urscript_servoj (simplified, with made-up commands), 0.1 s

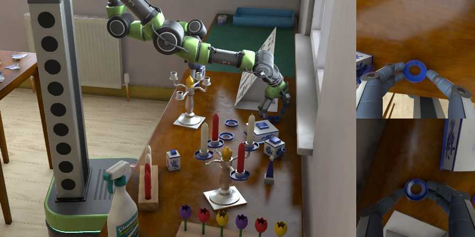R joints 8 35 46 24 -49 140, 720 -282 743, -2 -1 -100, -93 -36 2, 43, tips 0 -30 145, 12 30 146, -12 30 146. L joints -18 2 95 39 -92 99, 443 38 744, 0 2 -100, -21 -98 -2, 43, tips 0 30 145, 12 -30 146, -12 -30 146. Torso joints 597. Base. Camera 291 -1853 1578, 4 88 -47, 100 -5 0
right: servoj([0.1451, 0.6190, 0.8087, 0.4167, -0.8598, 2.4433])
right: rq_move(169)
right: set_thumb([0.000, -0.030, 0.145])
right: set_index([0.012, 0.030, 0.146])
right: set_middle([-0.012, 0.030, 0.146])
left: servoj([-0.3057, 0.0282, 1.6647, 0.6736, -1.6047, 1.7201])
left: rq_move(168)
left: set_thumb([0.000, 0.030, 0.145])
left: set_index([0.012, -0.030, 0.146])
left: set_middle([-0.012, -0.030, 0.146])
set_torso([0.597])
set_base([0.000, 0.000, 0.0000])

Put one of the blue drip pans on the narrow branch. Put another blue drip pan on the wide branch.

right: servoj([0.1502, 0.5596, 1.0196, 0.3816, -1.0055, 2.5010])
right: rq_move(199)
right: set_thumb([0.000, -0.022, 0.143])
right: set_index([0.012, 0.024, 0.145])
right: set_middle([-0.012, 0.023, 0.145])
left: servoj([-0.3298, 0.0362, 1.7618, 0.6695, -1.6514, 1.8315])
left: rq_move(197)
left: set_thumb([0.000, 0.024, 0.143])
left: set_index([0.012, -0.023, 0.145])
left: set_middle([-0.012, -0.023, 0.145])
set_base([0.000, 0.000, 0.0001])
